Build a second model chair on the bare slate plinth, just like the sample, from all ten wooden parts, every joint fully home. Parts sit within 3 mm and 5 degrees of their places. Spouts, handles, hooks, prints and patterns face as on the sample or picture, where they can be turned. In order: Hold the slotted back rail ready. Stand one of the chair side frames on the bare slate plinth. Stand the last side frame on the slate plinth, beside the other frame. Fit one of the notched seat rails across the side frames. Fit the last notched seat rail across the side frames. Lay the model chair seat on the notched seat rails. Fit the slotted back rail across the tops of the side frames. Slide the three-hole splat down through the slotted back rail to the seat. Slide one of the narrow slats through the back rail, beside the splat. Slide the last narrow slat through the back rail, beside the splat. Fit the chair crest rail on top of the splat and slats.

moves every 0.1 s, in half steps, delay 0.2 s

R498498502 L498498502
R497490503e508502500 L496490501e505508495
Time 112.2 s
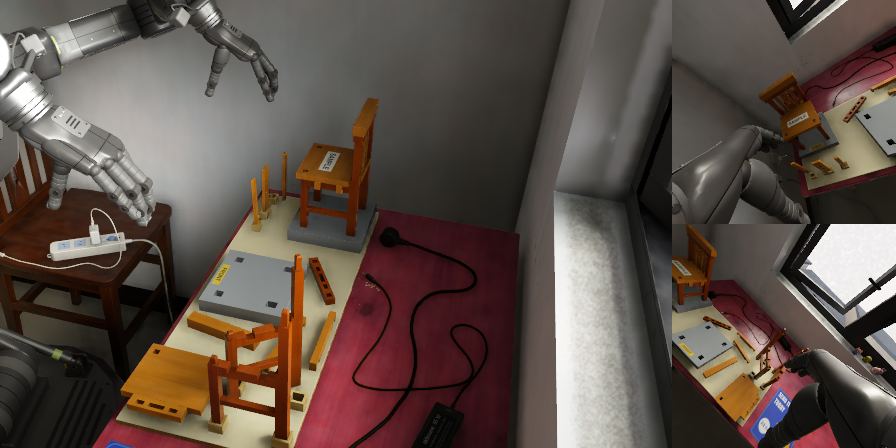C534 R429622440500600500600500497096t515488623i521606624m504606625r487607622l472604602e358619395 L458639567500600500400500503096t515512623i521394624m504394625r487393622l472396602e404625633

R494472501500500498500e519500504 L494472501500500498500e509512484
R492456502e522492506 L494456501e509506476
R494452501e522482509 L496452501e507498474
R498458502e523482511 L498458502e506498472
R502470502e521488510 L502472502e506506472
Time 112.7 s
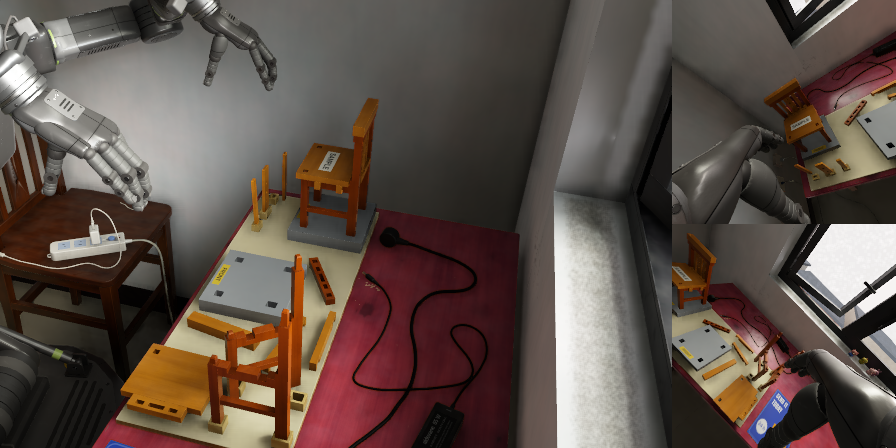C534 R428616440501600500600499497096t515488623i521606624m504606625r487607622l472604602e361618396 L457632567501600500400501503096t515512623i521394624m504394625r487393622l472396602e405626630

R504488501e518502508 L504492501500500502500e509520474
R502498502500500502500e513508505 Le507520484
R500500502
hold
hold
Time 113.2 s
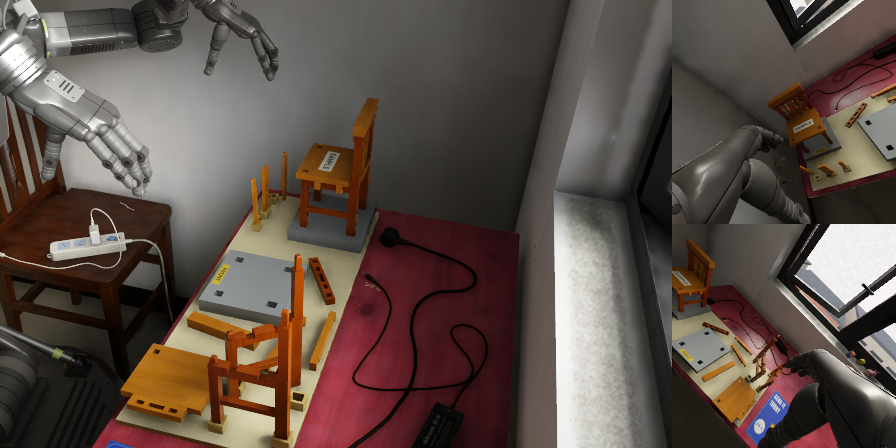C534 R429612439500600501600500496096t515488623i521606624m504606625r487607622l472604602e366616398 L458629567499600500400499503096t515512623i521394624m504394625r487393622l472396602e407628624

hold
R497498505
R498500509502500500500
R498502517507498503500
R495504526513498503500
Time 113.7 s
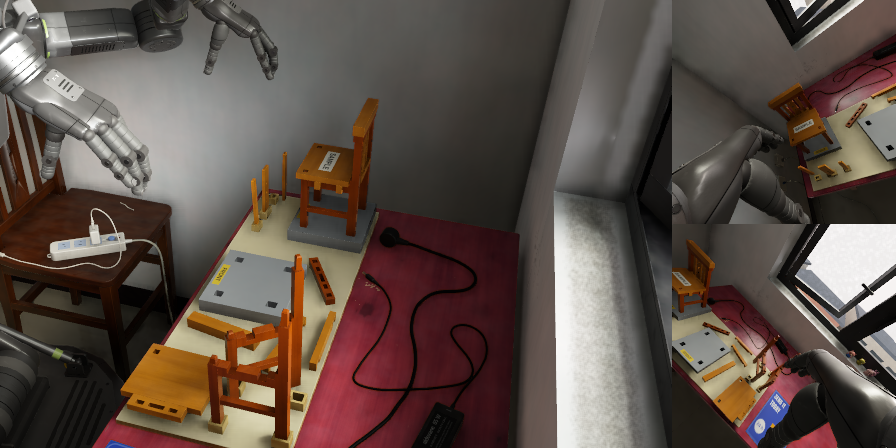C534 R429611440500600501600500496096t515488623i521606624m504606625r487607622l472604602e366616398 L458628567500600500400500503096t515512623i521394624m504394625r487393622l472396602e407628624

R494506536517498504500e498500498
R491508545522496506500e493498497
R489510552528496508500e493500497
R483512561534498513500e498506498
R478510568536498517500e500508498
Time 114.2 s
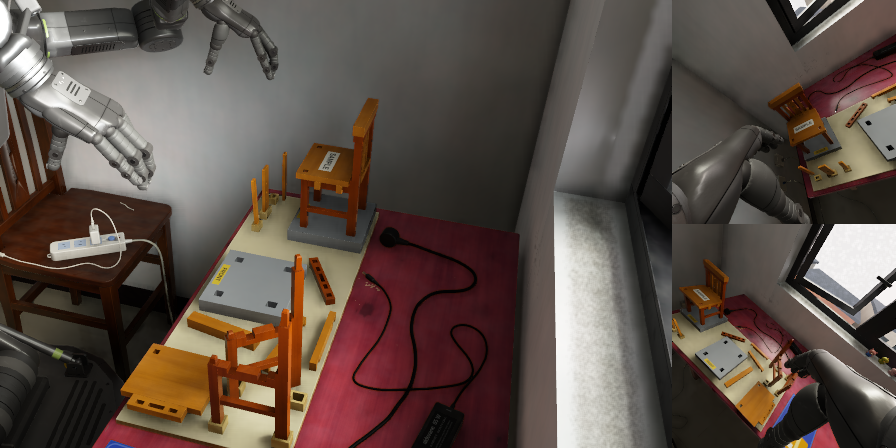C534 R428613448496599513600504499096t515488623i521606624m504606625r487607622l472604602e366617398 L458628567500600500400500503096t515512623i521394624m504394625r487393622l472396602e407628624

R475506575542498522500e498502498
R468502579547502527500e495506497
R460494580550504532500e495508497
R454490582554506540500e493504497
R452480582558508549500e493504497
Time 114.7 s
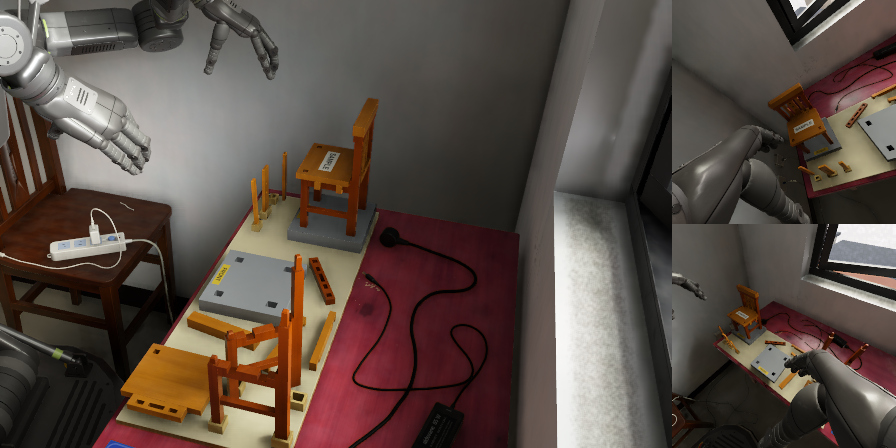C534 R420616470477582552597524505096t515488623i521606624m504606625r487607622l472604602e365618398 L458628567500600500400500503096t515512623i521394624m504394625r487393622l472396602e407628624

R451470578559510557500e493504497
R454460571559512565500e493510495 L498500502
R458452562557512574500e495510497
R465444555557514586500e493504497
R475438544555514594500e491504496
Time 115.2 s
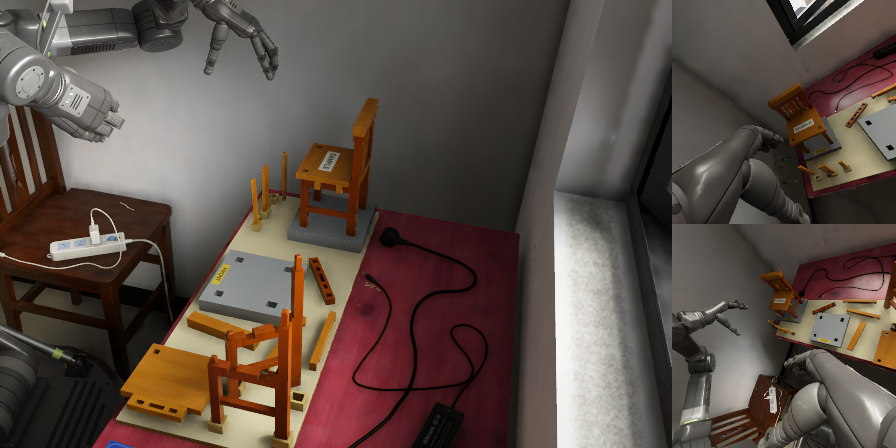C534 R408608490456533583579559518096t515488623i521606624m504606625r487607622l472604602e363619397 L458628567500600500400500503096t515512623i521394624m504394625r487393622l472396602e407628624

R488436531553514601500e491508496
R505440522550514606500e491510496
R521448512544512611500e491506496
R537456502544510619500e493508497
R552464495544508619500e490510494
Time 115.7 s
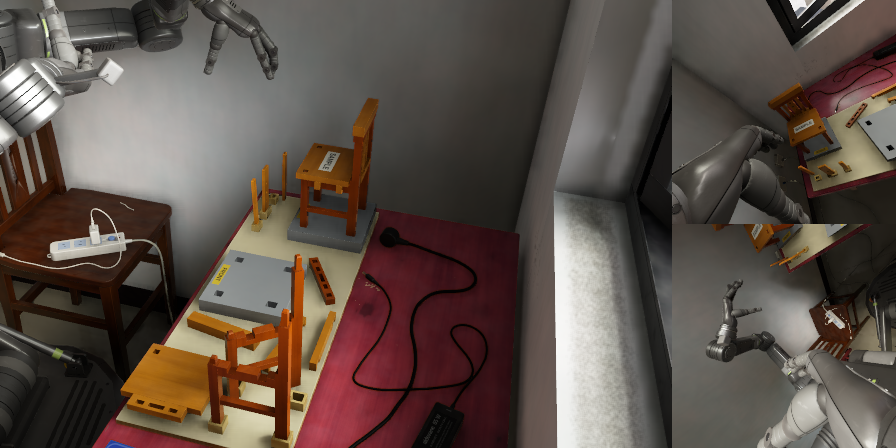C534 R405587501482448583505584554096t515488623i521606624m504606625r487607622l472604602e361621396 L458628567500600500400500503096t515512623i521394624m504394625r487393622l472396602e407628624

R561474487543508615500e489504494
R570480481543512613500e489496496
R574488474541516606500e489494496
R575496467540518598500e491498496
R572506462536520592500e491492498
